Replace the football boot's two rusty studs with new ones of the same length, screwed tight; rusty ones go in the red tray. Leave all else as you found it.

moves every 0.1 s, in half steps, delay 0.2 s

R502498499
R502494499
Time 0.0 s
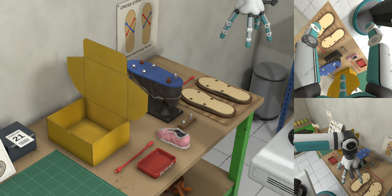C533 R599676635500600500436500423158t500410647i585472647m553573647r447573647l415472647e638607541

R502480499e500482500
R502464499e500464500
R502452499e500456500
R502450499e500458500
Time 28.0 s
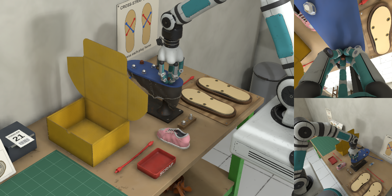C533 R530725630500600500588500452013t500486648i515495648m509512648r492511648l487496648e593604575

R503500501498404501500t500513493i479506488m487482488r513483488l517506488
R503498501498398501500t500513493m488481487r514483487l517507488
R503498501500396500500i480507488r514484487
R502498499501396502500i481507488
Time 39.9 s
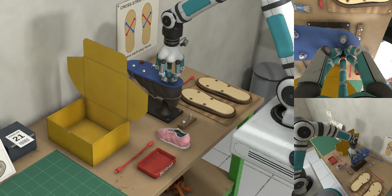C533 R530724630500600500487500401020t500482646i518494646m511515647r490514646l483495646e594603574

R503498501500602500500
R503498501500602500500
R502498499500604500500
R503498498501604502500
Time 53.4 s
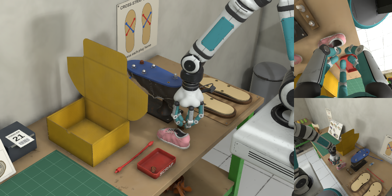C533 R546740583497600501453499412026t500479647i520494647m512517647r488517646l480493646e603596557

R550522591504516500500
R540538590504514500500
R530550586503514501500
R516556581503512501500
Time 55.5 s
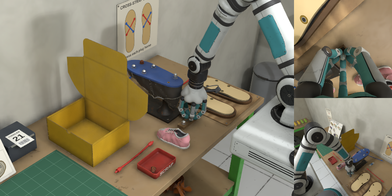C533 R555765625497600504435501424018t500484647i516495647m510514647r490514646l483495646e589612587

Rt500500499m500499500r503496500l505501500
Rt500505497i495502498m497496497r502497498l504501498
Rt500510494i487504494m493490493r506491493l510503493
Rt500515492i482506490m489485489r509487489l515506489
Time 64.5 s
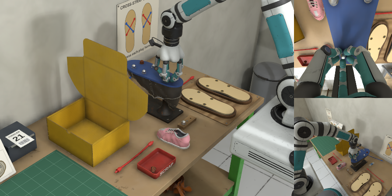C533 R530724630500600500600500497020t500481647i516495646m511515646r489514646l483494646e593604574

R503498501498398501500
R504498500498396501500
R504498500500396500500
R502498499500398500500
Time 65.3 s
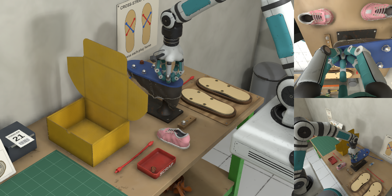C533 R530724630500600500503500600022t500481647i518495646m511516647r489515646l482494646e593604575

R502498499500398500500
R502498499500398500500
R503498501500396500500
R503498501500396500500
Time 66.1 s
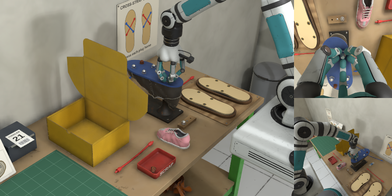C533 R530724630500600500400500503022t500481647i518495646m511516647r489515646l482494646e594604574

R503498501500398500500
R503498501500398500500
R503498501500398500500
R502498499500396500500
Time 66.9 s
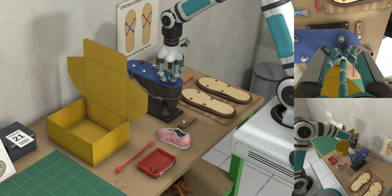C533 R530724630500600500495500400022t500481647i518495646m511516647r489515646l482494646e593604575

hold
R502498499500500500500
hold
Rt500502500i499500500m499498500r501499500l501500500
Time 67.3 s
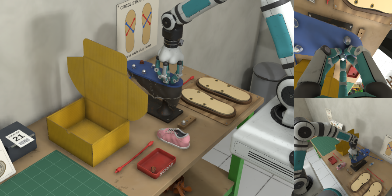C533 R530725630500600500518500402022t500481647i518495646m511516647r489515646l482494646e593604575

R503500501t500505500i496501500m497496500r503496500l504502500
Rt500505500m497496500l505502500
Rt500505500i496501500m497495500r503496500l505502500
Rt500500499i501500500m497495500r503496500l505501500
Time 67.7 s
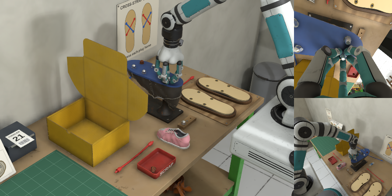C533 R530725630500600500518500402019t500483647i517495646m510514647r490514646l483495647e593604575

Rt500499499i501500500m499499499r503496500l501500500
R502500499500506500500t500506497i493502496m495494495r504495496l507502496
R503500501500544500500t500512494i486504492m491489491r507490492l513504491
R503498501500584500500
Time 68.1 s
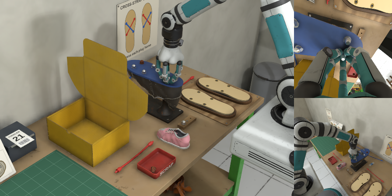C533 R530725630500600500518500402013t500484647i516495647m509511648r492511647l487496648e593604575

R504498500500600500500t500511494i487504493m492489492l513504492
R504498500500602500500t500513493i484504491m490486490r508488491l515504491
R504498500500604500500t500514492i483504490m489485489r509486489l517505489
R503498498500604500500
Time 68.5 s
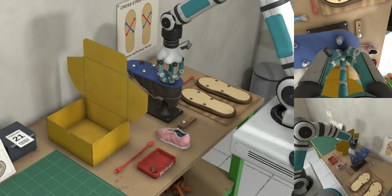C533 R530725630500600500466500406010t500486646i514496646m508511646r493510646l488496646e593604575

R503496498500602500500m490485489
R503496498500602500500t500514493
R503496498500604500500
R503496498501604502500
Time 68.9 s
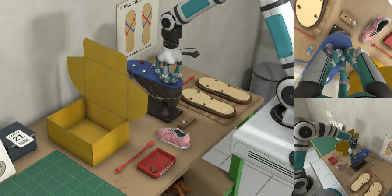C533 R530726630500600500409501458010t500486646i513496646m507511646r493510646l488497646e593604575

R502498499501604502500
R502496499498604501500
R502496499498602501500
R502496499500602500500t500514492i483502490l517504489
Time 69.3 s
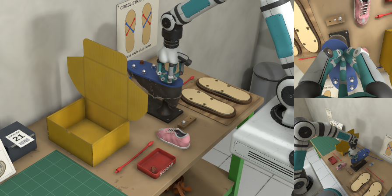C533 R530726630500600501406500535010t500486647i514497646m507511646r493510646l488497646e593604575

R502496499500604500500
R502496499501604502500
R502496499501604502500
R502496499500602500500
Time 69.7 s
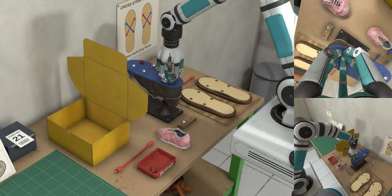C533 R530726630501600500459501591010t500487647i513496646m507511646r493510646l488497646e593604575

R502496499500602500500
R502496499500604500500
R502496499501604502500
R502496499501604502500
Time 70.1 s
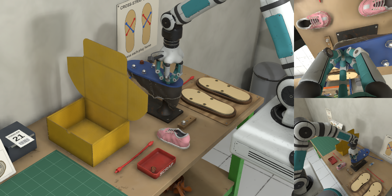C533 R530726630501600500535500594010t500487647i513496646m507511646r493510646l488497646e593604575

R500496500500604500500
R500496500500602500500
R502496499500602500500i483501491m491484490
R502496499500604500500
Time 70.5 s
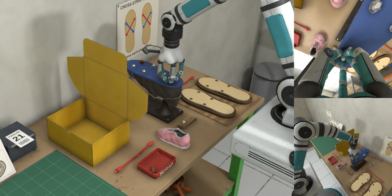C533 R530726630500600500592500540010t500487647i514496646m507511646r493510646l488497646e593604575

R503496501500602500500
R503496501500572500500
R503496501500530500500
Ri483502490m491485489r509486490l517503490
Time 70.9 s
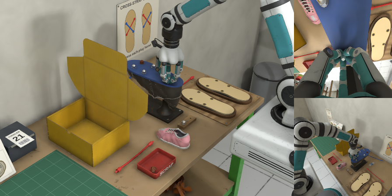C533 R530726630500600500593500464010t500486647i514496646m508510647r493510646l488497646e593604575

hold
Rt500513492i484502491m492486490r508488491l516502491
Rt500506497i493501496m496494496r504494496l507501496
R503494501t500499500i500499500m500500501r500501500l500501500
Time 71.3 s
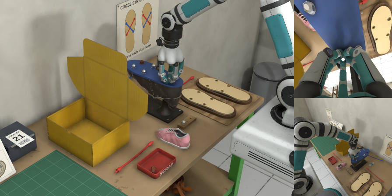C533 R530726630500600500588500452010t500486647i514496646m508510647r493510646l488496646e593604575

R501490502m500501500l499500500
R503486501i501500500r500500499
R503488501t500499500m500500499r500500499l500499499
Rt500498499i502500499m501501499r499501499l498499499
R502498499500488500500t500496500i504499500m503503500r497503500l496499500
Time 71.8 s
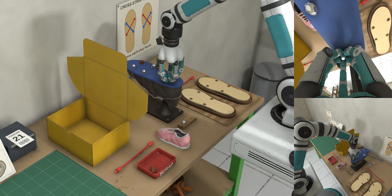C533 R530724630500600500588500452013t500485647i515495647m508512647r492512646l486496647e593604575

R502500499500472500500i502499500
R503500498500446500500
R504498500500416500500t500499500r499501501l499499500
R503498501500402500500
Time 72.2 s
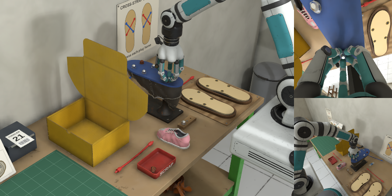C533 R530724630500600500592500461019t500482647i517495646m510514647r490514646l484495646e593604575

R503498501500398500500
R502498499500398500500i501500500l499499500
R502498499500398500500
R503498501500398500500r500501500
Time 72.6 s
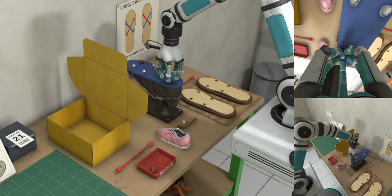C533 R530724630500600500595500530021t500481647i517494646m511515647r489515647l483495646e593604575

R504498500498398501500
R504498500498396501500
R503498501500396500500
R502498499500398500500
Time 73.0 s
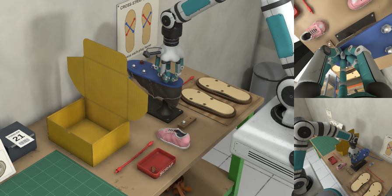C533 R530724630500600500547500588022t500481647i518494646m511515647r489515647l482494646e594604575

R502498499500398500500
R503498501500398500500
R503498501500398500500
R503500501500398500500
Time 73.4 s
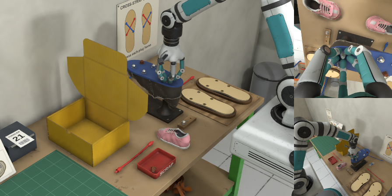C533 R530723630500600500470500595022t500481647i518494646m511515647r489516647l482494646e594604574

R502500499500398500500
R502498499500398500500
R502498499500396500500
R504498500500396500500
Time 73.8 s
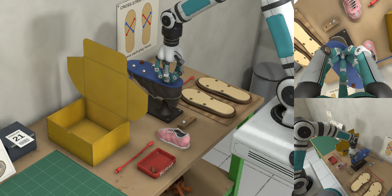C533 R530724630500600500412500547022t500481647i518494646m511515647r489516647l482494646e593604574

R504498500500398500500
R503498501500398500500
R502498499500398500500
R502498499500398500500
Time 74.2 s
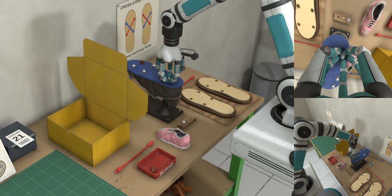C533 R530724630500600500404500470022t500481647i518494646m511515647r489516647l482494646e594603574

R503498501500398500500
R503498501500398500500
R503498501500398500500
R502502499500416500500
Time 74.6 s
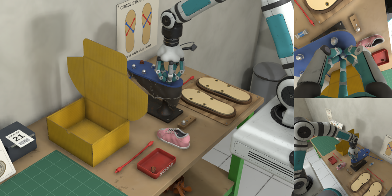C533 R530724630500600500453500412022t500481647i518494646m511515647r489516647l482494646e594604574

R502508499500444500500
R504508500501470502500
hold
R503498501
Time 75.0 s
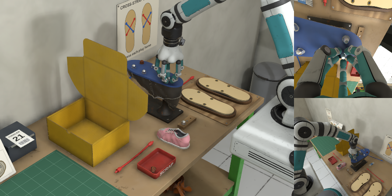C533 R530725630500600500513500401022t500481647i518494646m511515647r489516647l482494646e593604575

R502498499500500500500
Rt500501499m499499499r500499500
R502500499t500505499i497501500m497496499r502496500l503501500
Rt500505500i496501500m497496500l504502500
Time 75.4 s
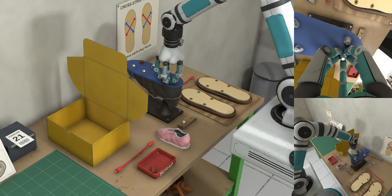C533 R530725630500600500518500402022t500481647i518494646m511515647r489516647l482494646e593604575

R503500501t500504500m497496500r503496500
Ri496501500m498498500r503496500l504502500
Rt500499500i500499500m500500499r503496500l504501500
R502500499500502500500r501499499l504501500
